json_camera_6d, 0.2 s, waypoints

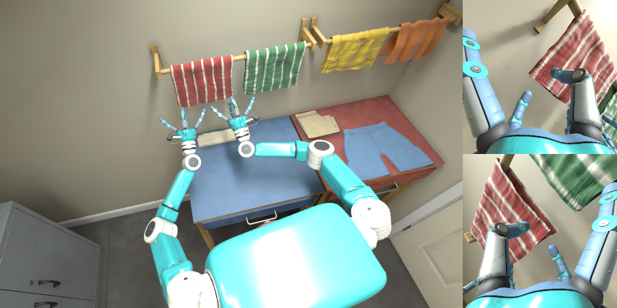R -1 -221 1039, -31 -95 6, -14 10 99, 46, tips 0 -30 123, 97 0 107, 0 30 123, -84 0 117. L -198 -173 1027, -16 -98 7, 6 -8 -99, 46, tips 0 30 123, 98 0 107, 0 -29 123, -85 0 117. Base. Camera 1868, -5 -56 -83
{"right": {"position": [-0.001, -0.221, 1.039], "rotation": [0.941, -0.296, 0.163, -0.138, 0.103, 0.985], "gripper": 0.046, "thumb": [0.000, -0.030, 0.123], "index": [0.097, 0.000, 0.107], "middle": [0.000, 0.030, 0.123], "ring": [-0.084, 0.000, 0.117]}, "left": {"position": [-0.198, -0.173, 1.027], "rotation": [-0.985, 0.158, -0.074, 0.061, -0.082, -0.995], "gripper": 0.046, "thumb": [0.000, 0.030, 0.123], "index": [0.098, 0.000, 0.107], "middle": [0.000, -0.029, 0.123], "ring": [-0.085, 0.000, 0.117]}, "base": [0.000, 0.000, 0.000]}

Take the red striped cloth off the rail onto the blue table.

{"right": {"position": [-0.004, -0.231, 1.037], "rotation": [0.941, -0.296, 0.164, -0.138, 0.105, 0.985], "gripper": 0.047, "thumb": [0.000, -0.029, 0.123], "index": [0.098, 0.000, 0.106], "middle": [0.000, 0.030, 0.123], "ring": [-0.084, 0.000, 0.117]}, "left": {"position": [-0.201, -0.186, 1.026], "rotation": [-0.985, 0.158, -0.074, 0.061, -0.083, -0.995], "gripper": 0.046, "thumb": [0.000, 0.030, 0.123], "index": [0.098, 0.000, 0.106], "middle": [0.000, -0.030, 0.123], "ring": [-0.085, 0.000, 0.116]}, "base": [0.000, 0.000, 0.000]}
